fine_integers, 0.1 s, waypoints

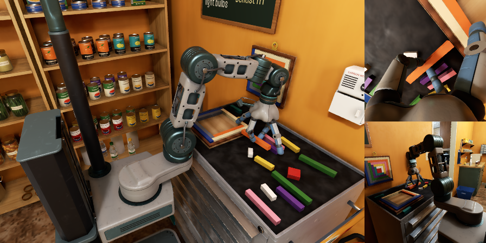R 547 -45 1016, -11 -1 -99, 99 5 -11, 15, tips 0 -18 157, 119 0 142, 0 17 157, -116 0 145. Base. Camera -34 -585 1567, 35 77 -54, 90 -43 -2
54744,-4466,101599,-21132,-22166,1261,1540,0,-1761,15699,11852,0,14236,0,1679,15718,-11588,0,14475,0,0,0

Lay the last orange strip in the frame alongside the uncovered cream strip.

54591,4477,102599,-21522,-22749,590,1168,0,-1568,15681,11487,0,14508,0,1457,15678,-11666,0,14399,3,0,-6
